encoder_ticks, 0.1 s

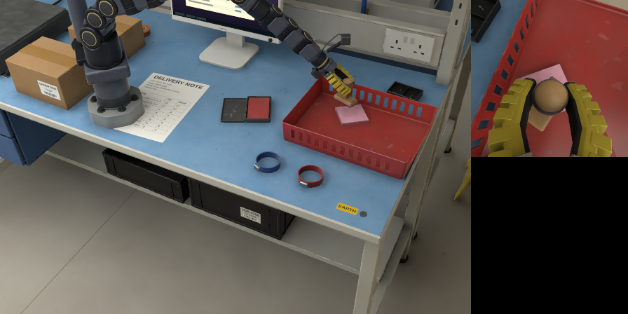R joints 35 24 -15 14 -76 5 -80, 622 -246 107, 62 -42 -66, -56 -83 0, 27. Camera 20 -1390 998, 17 72 -67, 96 -28 -5
2448,2325,1883,2212,1181,2104,1143,27

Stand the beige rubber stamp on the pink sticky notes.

2452,2327,1880,2211,1179,2104,1146,21
